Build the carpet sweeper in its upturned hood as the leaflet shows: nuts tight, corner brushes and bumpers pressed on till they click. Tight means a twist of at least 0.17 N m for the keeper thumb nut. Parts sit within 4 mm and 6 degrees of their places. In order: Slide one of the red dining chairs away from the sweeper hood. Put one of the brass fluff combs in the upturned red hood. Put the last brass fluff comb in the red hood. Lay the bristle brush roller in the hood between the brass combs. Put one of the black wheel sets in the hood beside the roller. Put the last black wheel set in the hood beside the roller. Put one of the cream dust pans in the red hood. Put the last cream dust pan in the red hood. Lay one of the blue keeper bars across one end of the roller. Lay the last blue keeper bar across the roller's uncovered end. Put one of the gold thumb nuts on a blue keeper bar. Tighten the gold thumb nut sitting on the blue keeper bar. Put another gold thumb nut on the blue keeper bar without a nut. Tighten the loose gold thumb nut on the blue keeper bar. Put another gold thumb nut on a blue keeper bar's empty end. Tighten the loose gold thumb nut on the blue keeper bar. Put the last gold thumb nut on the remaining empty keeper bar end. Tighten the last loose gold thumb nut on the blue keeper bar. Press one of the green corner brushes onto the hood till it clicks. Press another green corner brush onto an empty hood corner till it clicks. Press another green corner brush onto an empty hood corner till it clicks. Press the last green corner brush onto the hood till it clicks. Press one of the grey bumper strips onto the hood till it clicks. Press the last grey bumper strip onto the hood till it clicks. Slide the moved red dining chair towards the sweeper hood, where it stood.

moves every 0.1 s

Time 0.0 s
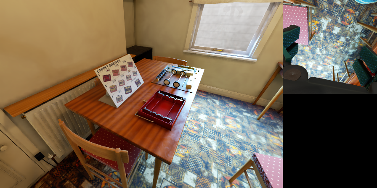C536 R637562303501600500409501542112e543458245 E526535

hold
E492501
E470502
E440504
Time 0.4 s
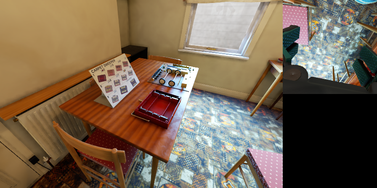C536 R631561312501600500407501536112e541458248 E522535

E407506
E380508
E361510
E352511
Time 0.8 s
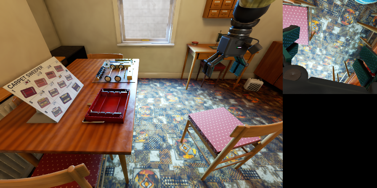C538 R570561367500600500401501485112e524457266 E492537

E355510
E369509
E393507
E425505
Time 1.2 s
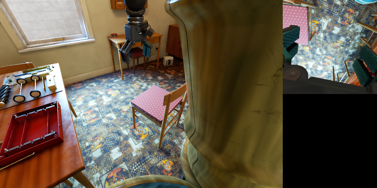C541 R485560383500600501424501435112e499456273 E460540

hold
hold
hold
hold
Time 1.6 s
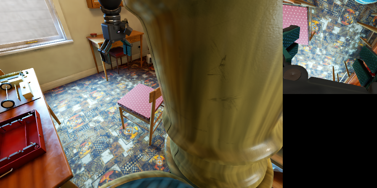C541 R470559381500600501431501428112e495456273 E454540

hold
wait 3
R500503500e500503500
R500508500e500508500
R500512500e500513500
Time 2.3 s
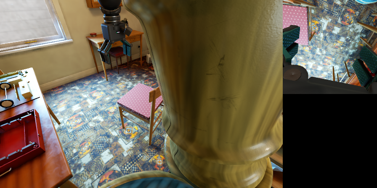C541 R470560381500600501431500428112e495455273 E454540

R500515500e500516499
R500519499e500519500
R500523499e500520501
R499526500e499520502
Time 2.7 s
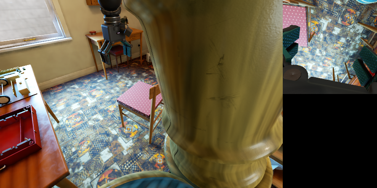C541 R470561381500600501431501428112e495455273 E454540

R499523500e499520501
R500519500e500520500
R501518499e501520499
R500520499e501520500
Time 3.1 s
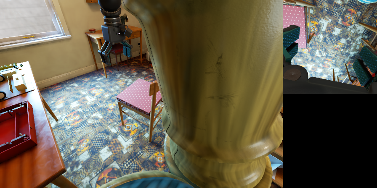C541 R470561381500600501431501428112e494455274 E454540

R500521500e500520500
R500519500e500520500
R500520499e500520500
R500520499e500520500
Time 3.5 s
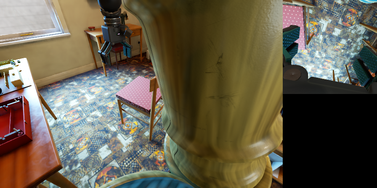C541 R470561381500600500431500428112e494455274 E454540

R500519500e500520500
R500518500e500520499
R500519500e500520500
R499519500e500520500
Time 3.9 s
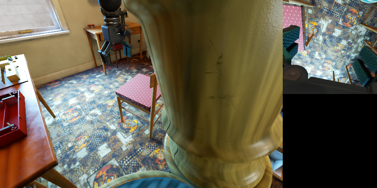C541 R470561381500600501431500428112e494455274 E454540

R499520500e500520500
R500520499e500520499
R500520499e500520500
R500519500e500520500
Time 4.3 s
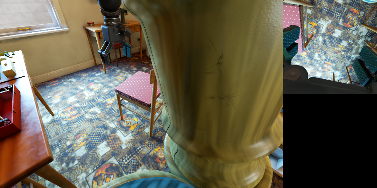C541 R470561381500600500431500428112e494455273 E454540

R500519500e500520500
R500520500e500520500
R500521500e500520500
R500520500e500520500
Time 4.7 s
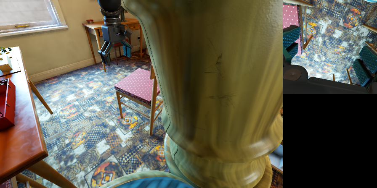C541 R470561381500600501431501428112e494455274 E454540

R500519500e500520499
R500519499e500520499
R500518499e500520499
R500515500e501520498
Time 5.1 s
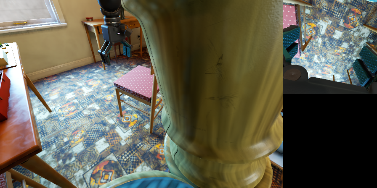C541 R470561381500600500431500428112e494455273 E454540

R500511500e501516498
R500506500e500509499
hold
hold
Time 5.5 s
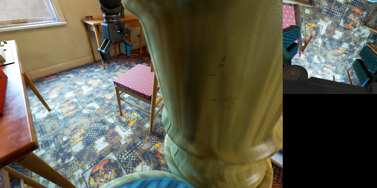C541 R470559381500600501431500428112e495456273 E454540

R499508503
R499516507500499499493
R499528513500497498500
R499538517501496498488
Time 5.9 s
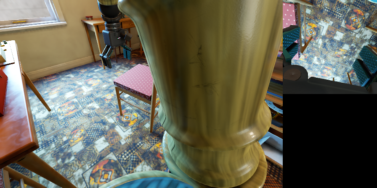C541 R469568385502600501433502426112e493457279 E454540

R500545520501496498500
R500546521501496497483e483512536
R499546522502495497500e481514537
R499546522502495497495e483515537
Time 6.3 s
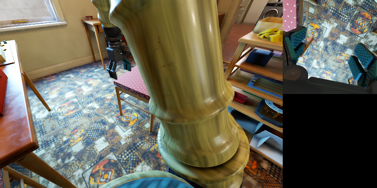C541 R469589395506600502439506421092e486462295 E454540

R500546521501496497500e484517538
R499547520501496498495e484519537
R499547519502495498500
R500547518502496497494
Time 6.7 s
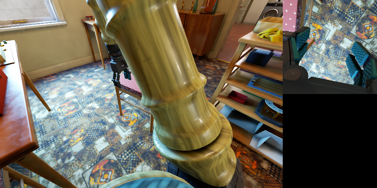C541 R469609404510599504444509417081e478471312 E454540

R500548517503498496500
R500549516505499495495
R501549515506500495500
R501549514506500494495
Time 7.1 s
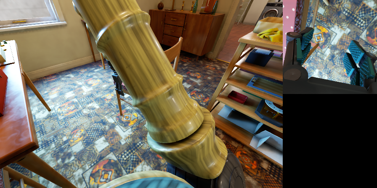C541 R469631411518598510446518418070e467483325 E454540

R502549513506500494500e462539515
R501549512507500494495
R501549512507500494500
R502548511506501495497
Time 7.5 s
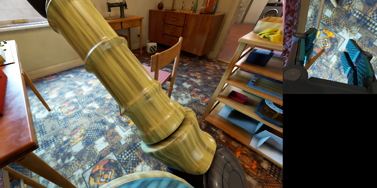C541 R469653416527595518448530420060e451502331 E454540

R502542509505501496500
R501534508505500496500
R500523506504500497500
R500514503502500498500
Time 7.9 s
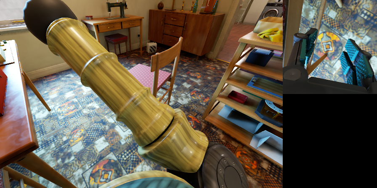C541 R470666420532592523449537422059e441517335 E454540

R500505502
hold
R500500500
hold
R500501500501500500497
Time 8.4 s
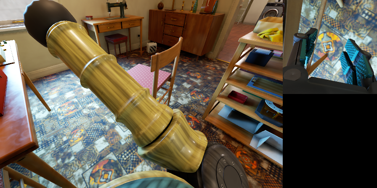C541 R470667420532592523450537422059e440519335 E454540

R503506502
R507514506502500499497
R513527512504500498500
R517537516506499497500
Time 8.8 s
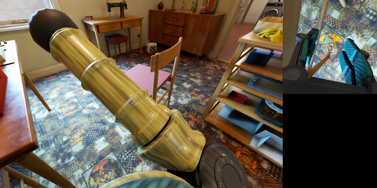C541 R473674423533591526450541423055e438525338 E454540

R520542518507499496500
R520542518507499496496
R519538518506499497500
R517532516506500498500
